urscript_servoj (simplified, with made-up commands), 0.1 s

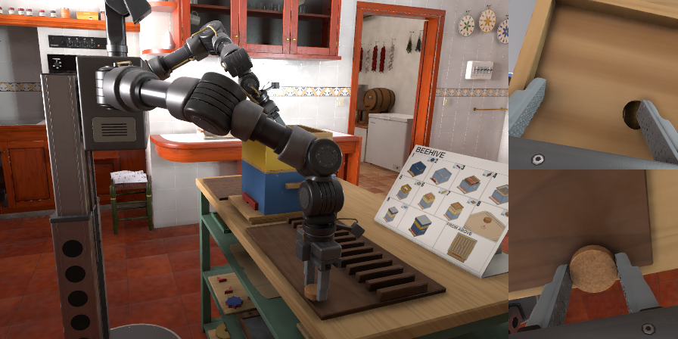R joints 88 59 -124 57 -58 18 -93, 489 -650 37, 0 1 -100, 11 -99 -1, 44. L joints 122 -8 -118 93 -69 -6 14, 609 6 305, 61 11 -79, 10 -99 -6, 92. Torso joints 825. Base. Camera 181 -1317 470, 24 94 -23, 97 -24 1
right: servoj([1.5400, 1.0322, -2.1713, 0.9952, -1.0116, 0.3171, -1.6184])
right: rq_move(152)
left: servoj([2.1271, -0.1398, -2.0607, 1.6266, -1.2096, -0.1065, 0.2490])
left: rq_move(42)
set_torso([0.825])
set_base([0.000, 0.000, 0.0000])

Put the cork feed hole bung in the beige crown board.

right: servoj([1.5688, 1.0463, -2.1709, 1.0202, -1.0348, 0.3057, -1.6191])
right: rq_move(175)
left: servoj([2.1456, -0.1356, -2.0489, 1.6238, -1.2173, -0.0881, 0.2402])
set_base([0.000, 0.000, -0.0001])
